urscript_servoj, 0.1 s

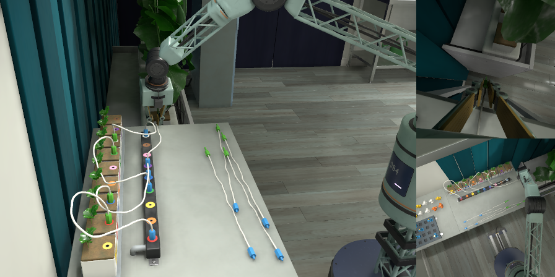R joints 23 66 66 -22 41 -103, 961 -475 778, 5 -28 -96, -99 -11 -2, 14. Torso joints 133. Base. Camera 1007 1041 1583, -16 -86 -49, -99 16 4
servoj([0.3929, 1.1496, 1.1579, -0.3803, 0.7128, -1.7956])
rq_move(234)
set_torso([0.133])
set_base([0.000, 0.000, 0.0000])

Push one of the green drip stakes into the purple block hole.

servoj([0.3862, 1.1189, 1.1731, -0.3746, 0.7289, -1.7973])
rq_move(255)
